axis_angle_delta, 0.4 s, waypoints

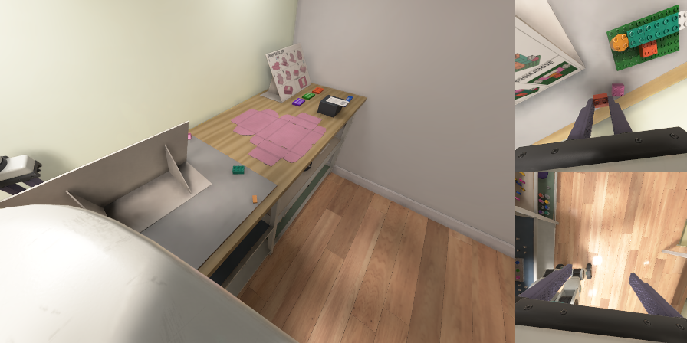R 330 -361 307, 0 0 -100, -16 -99 0, 128. L 104 788 88, 10 16 -98, -84 54 0, 31. Base. Head 30 46. Camera 140 40 563, 60 35 -72, 50 -87 0

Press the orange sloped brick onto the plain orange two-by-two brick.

right position: 0.1 -0.1 0.0; rotation: -0.58 0.82 -0.05 0.1
left position: -8.9 -0.5 1.0; rotation: -0.05 0.00 1.00 6.2; gripper: 2.1
base: 0.0 0.0 0.0
head: -0.1 0.0
